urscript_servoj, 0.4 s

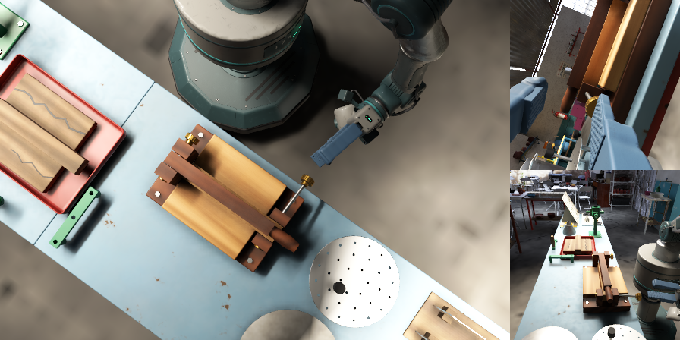R joints -7 50 121 -79 92 77, 444 -192 73, -7 -100 1, -8 0 -100, 50. Torso joints 79. Base. Camera 437 -390 1314, -6 6 -100, 71 71 0
servoj([-0.1273, 0.8691, 2.1182, -1.3752, 1.6071, 1.3439])
rq_move(112)
set_torso([0.079])
set_base([0.000, 0.000, 0.0000])

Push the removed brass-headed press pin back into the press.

servoj([-0.0663, 1.0073, 2.2065, -1.6502, 1.6987, 1.3122])
set_base([0.000, 0.000, 0.0004])
